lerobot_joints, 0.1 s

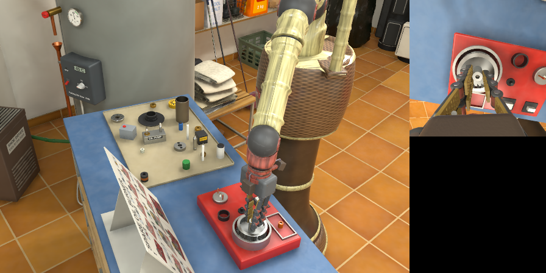R joints -62 62 17 49 0 51 32, 395 694 115, 1 0 -100, 51 -86 0, 19. Torso joints 448. Base. Camera 685 1513 997, -14 -81 -57, -99 15 2
{"j1.pos": -62.4, "j2.pos": 62.0, "j3.pos": 17.3, "j4.pos": 49.4, "j5.pos": -0.4, "j6.pos": 50.7, "j7.pos": 32.2, "grip.pos": 15, "t1.pos": 447.9, "forward.pos": 0.0, "left.pos": 0.0, "turn_left.pos": 0.0}

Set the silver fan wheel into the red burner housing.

{"j1.pos": -62.3, "j2.pos": 63.4, "j3.pos": 17.3, "j4.pos": 48.6, "j5.pos": -0.4, "j6.pos": 49.9, "j7.pos": 32.1, "grip.pos": 8, "t1.pos": 447.9, "forward.pos": 0.0, "left.pos": 0.0, "turn_left.pos": 0.0}
